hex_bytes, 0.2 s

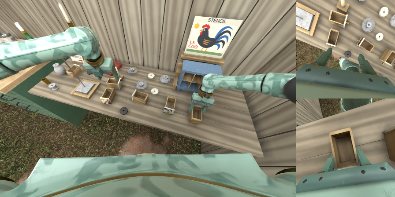R 307 573 287, -13 91 -40, -95 0 31, 57. L -206 361 378, 1 98 22, 100 0 -7, 82. Base. Camera 1455, 0 83 56, 100 0 0

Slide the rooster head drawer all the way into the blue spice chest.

85F80172A8008008008CB7D97888B77FD85382B412800800800
